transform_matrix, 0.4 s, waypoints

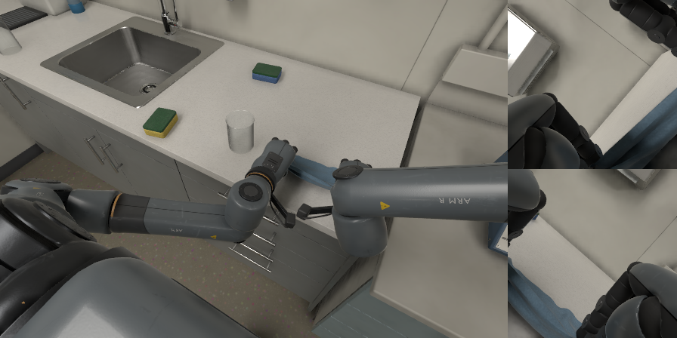R 525 38 47, 42 8 -90, 88 18 43, 0, tips 15 37 125, 23 47 124, 6 47 125, -14 43 56. L 524 189 46, 60 21 -77, -79 7 -60, 0, tips 16 -35 125, 24 -49 124, 6 -48 125, -14 -43 56. Camera 116 38 555, 53 31 -79, 50 -87 0
right matrix: -0.202 0.884 0.422 0.525 0.979 0.185 0.082 0.038 -0.005 0.429 -0.903 0.047; gripper: 0.000; thumb: 0.015 0.037 0.125; index: 0.023 0.047 0.124; middle: 0.006 0.047 0.125; ring: -0.014 0.043 0.056
left matrix: 0.068 -0.794 0.604 0.524 -0.976 0.073 0.206 0.189 -0.207 -0.604 -0.770 0.046; gripper: 0.000; thumb: 0.016 -0.035 0.125; index: 0.024 -0.049 0.124; middle: 0.006 -0.048 0.125; ring: -0.014 -0.043 0.056

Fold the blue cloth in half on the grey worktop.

right matrix: -0.217 0.881 0.420 0.503 0.976 0.198 0.089 0.037 -0.005 0.429 -0.903 0.034; thumb: 0.021 0.069 0.111; index: 0.023 0.034 0.118; middle: 0.006 0.034 0.117; ring: -0.013 0.042 0.056
left matrix: 0.057 -0.798 0.600 0.509 -0.977 0.078 0.197 0.188 -0.204 -0.598 -0.775 0.036; thumb: 0.020 -0.068 0.110; index: 0.023 -0.033 0.118; middle: 0.006 -0.035 0.116; ring: -0.013 -0.042 0.057
